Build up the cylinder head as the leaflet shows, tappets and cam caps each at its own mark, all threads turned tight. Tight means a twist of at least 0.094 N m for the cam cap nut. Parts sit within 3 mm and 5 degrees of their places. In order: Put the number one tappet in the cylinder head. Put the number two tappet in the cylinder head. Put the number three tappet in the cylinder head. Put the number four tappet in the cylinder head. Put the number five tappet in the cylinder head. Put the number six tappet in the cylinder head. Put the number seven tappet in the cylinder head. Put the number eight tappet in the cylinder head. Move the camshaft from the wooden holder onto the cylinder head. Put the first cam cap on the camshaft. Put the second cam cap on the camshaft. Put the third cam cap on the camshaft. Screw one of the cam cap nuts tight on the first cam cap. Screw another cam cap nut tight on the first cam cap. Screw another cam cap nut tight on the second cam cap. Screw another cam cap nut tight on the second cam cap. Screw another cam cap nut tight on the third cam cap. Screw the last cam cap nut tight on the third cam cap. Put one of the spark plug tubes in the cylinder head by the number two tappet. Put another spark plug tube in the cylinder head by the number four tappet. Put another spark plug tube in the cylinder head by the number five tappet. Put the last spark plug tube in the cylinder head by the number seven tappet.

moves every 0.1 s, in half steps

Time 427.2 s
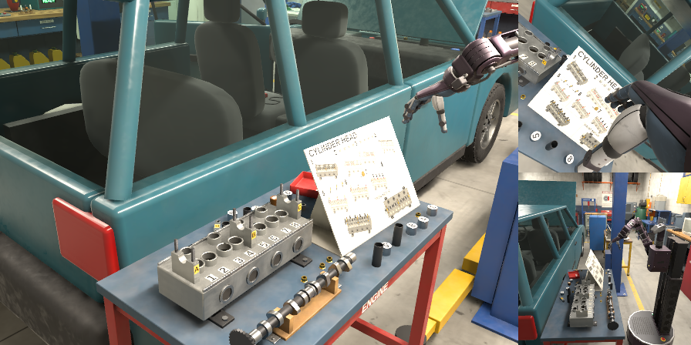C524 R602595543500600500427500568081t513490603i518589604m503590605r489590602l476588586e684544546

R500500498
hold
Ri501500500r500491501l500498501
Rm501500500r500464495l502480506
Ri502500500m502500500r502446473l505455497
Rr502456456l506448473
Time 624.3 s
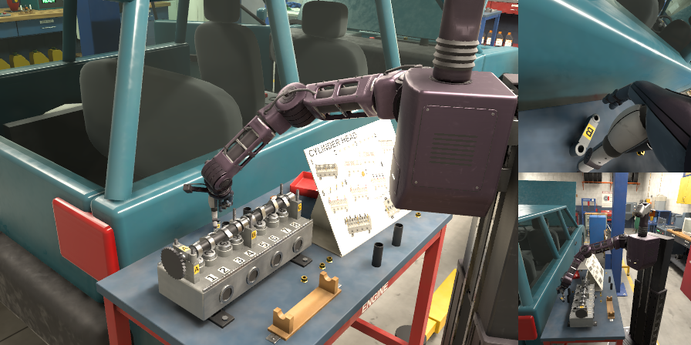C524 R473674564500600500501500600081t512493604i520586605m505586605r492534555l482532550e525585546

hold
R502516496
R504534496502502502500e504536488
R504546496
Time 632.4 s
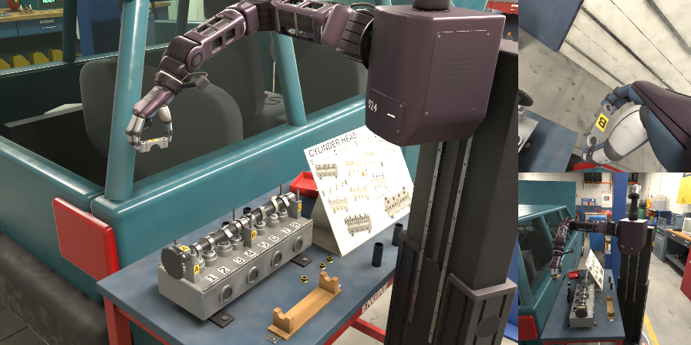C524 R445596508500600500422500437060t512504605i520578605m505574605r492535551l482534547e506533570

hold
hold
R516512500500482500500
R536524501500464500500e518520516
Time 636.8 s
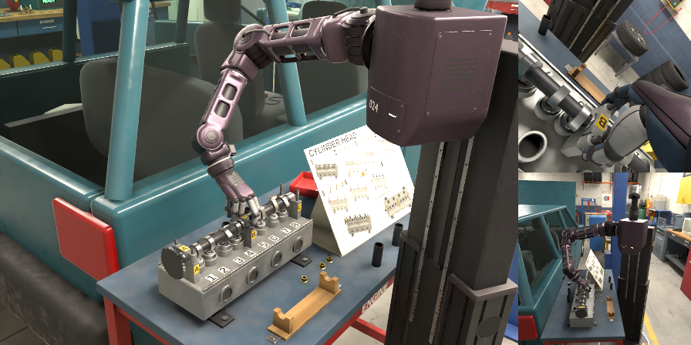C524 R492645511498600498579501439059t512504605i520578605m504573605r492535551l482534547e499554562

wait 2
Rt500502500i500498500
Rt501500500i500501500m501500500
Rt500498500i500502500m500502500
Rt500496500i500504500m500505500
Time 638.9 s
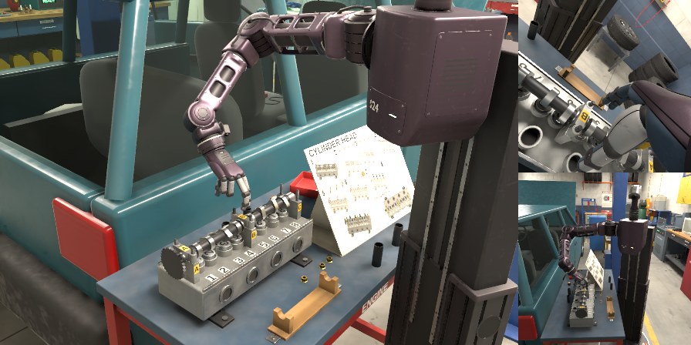C524 R486632513498600498573500431078t512494604i520584605m505585605r492534555l482533550e502548566

R484496504
hold
hold
hold
B499499496
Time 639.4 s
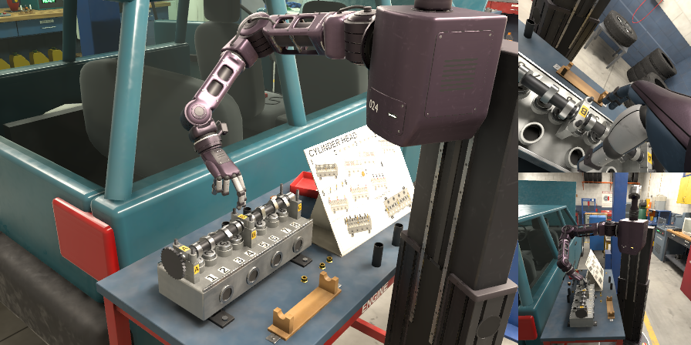C524 R484632514499600499571500430078t512494604i520584605m505585605r492534555l482533550e501548566

B498496486
B496492472
B493488456
B491485444
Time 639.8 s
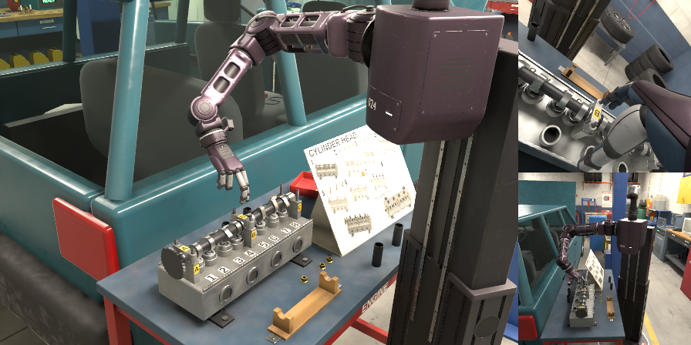C524 R487632524499600500566501425078t512494604i520584605m505585605r492534555l482533550e508548575

B489482433
B488480427
B487479422
B488480425
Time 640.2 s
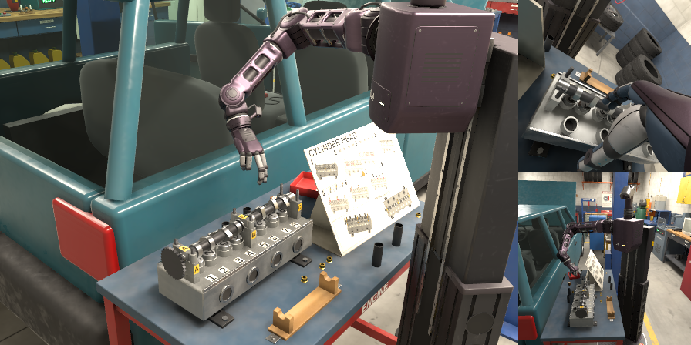C524 R501632552498600500549500413078t512494604i520584605m505585605r492534555l482533550e531548598

B488480426
B489482434
B491485445
B493489457
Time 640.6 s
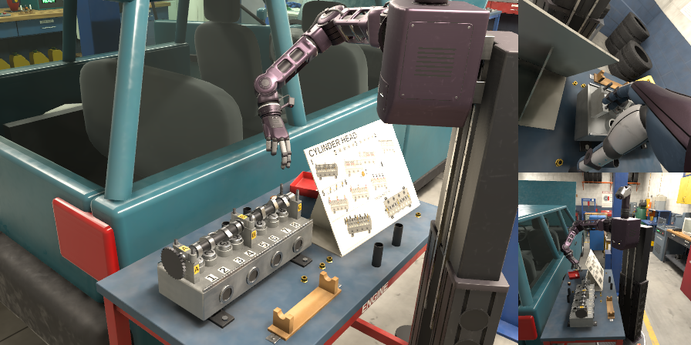C524 R518632576498600500532500405078t512494604i520584605m505585605r492534555l482533550e557548614

B496493471
B498496486
R496500496500500500500 B501496490
B504493482
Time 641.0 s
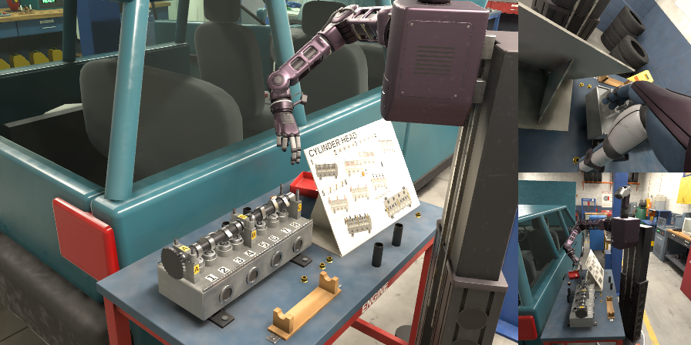C524 R524632581498600500526501403078t512494604i520584605m505585605r492534555l482533550e565548619

B507487466
B509481451
B511477439
B513474431
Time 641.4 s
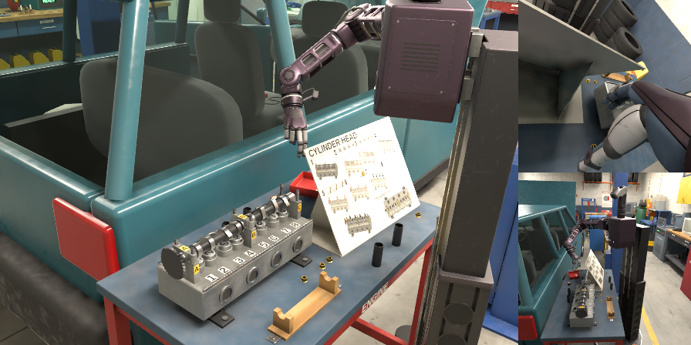C524 R531632594498600500516500401078t512494604i520584605m505585605r492534555l482533550e579548629

B514471425
B514470423
R500498496 B513471423
B512473429
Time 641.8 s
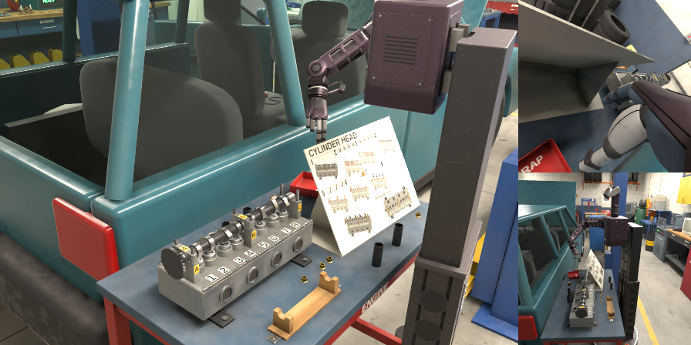C524 R552632622498600500492500400078t512494604i520584605m505585605r492534555l482533550e604548642

B511476439
B510480449
B507486462
B504492477
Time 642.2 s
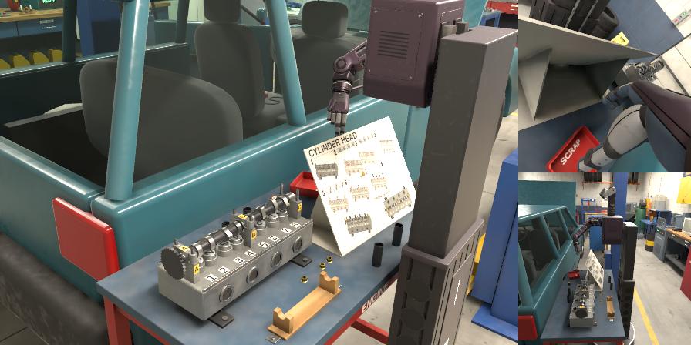C524 R569632636498600501477500403078t512494604i520584605m505585605r492534555l482533550e623548648

hold
hold
hold
hold
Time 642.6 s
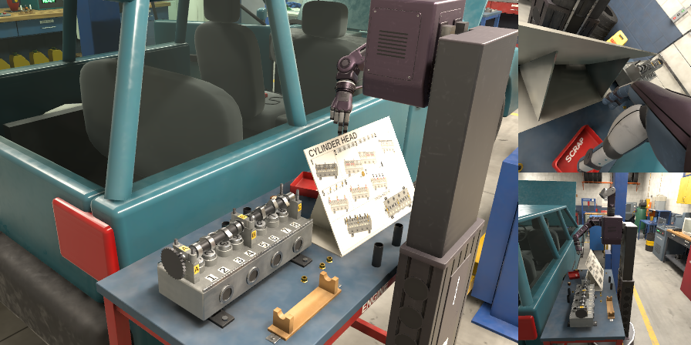C524 R571632636498600501475500403078t512494604i520584605m505585605r492534555l482533550e625548649

hold
hold
R500506498e500506500
R498520496e500520500
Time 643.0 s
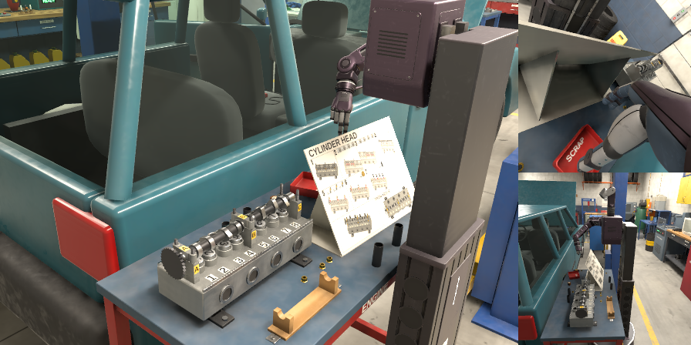C524 R571632637498600501475500403078t512494604i520584605m505585605r492534555l482533550e625548649

R498538496e500538500
R498552498e500552500
R500562500e498558500
R500558498e498556500
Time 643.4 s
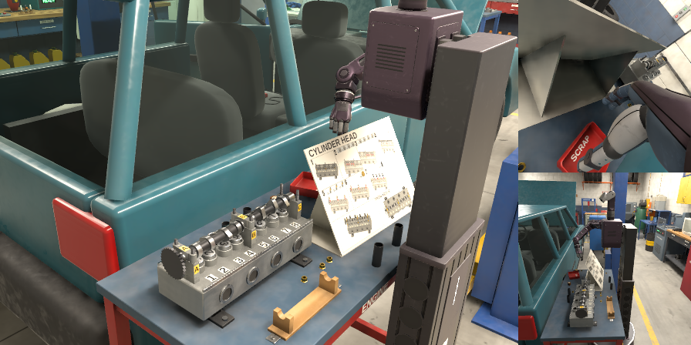C524 R571642637498600501475500403078t512494604i520584605m505585605r492534555l482533550e624557649

R500552498e500550500
R498546498e502548500
R498546498e502550500
R500538498e508546498
